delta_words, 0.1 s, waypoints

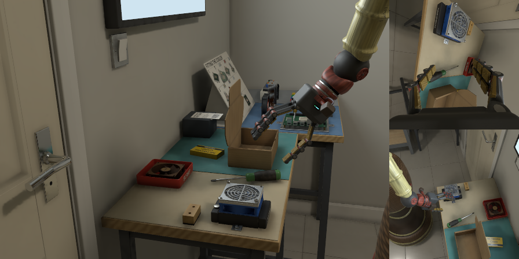R 191 366 984, -66 75 4, -75 -66 -7, 102. Camera 506, -1 30 95, 100 3 0

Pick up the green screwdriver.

R right 15 down 2 away 57 tipaway 30 ccw 38 tipright 4
